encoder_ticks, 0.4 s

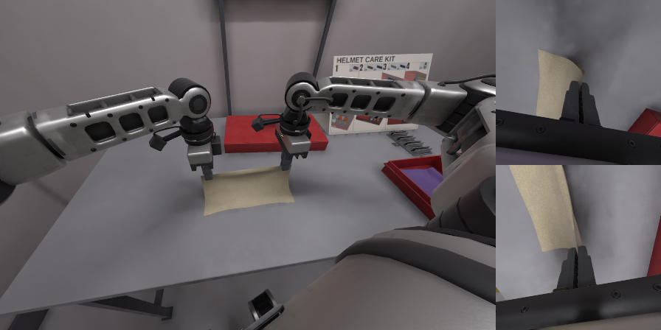R joints 85 73 -86 122 -91 90 -22, 360 -296 76, 0 0 -100, 95 -32 0, 2. L joints 90 -3 -91 74 91 -89 -32, 430 -89 77, -1 0 -100, 95 -32 -1, 2. Torso joints 399. Base. Head -28 45. Camera 112 -39 415, 62 -34 -70, -48 -88 0
3020,2876,1064,3435,1008,3074,1796,2,3072,2013,1009,2887,3080,1035,1684,2,399,0,0,2048,1724,2557

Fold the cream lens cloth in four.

2995,2800,993,3259,964,2984,1702,5,3008,1897,981,2595,3045,1086,1511,5,398,0,0,2048,1724,2557
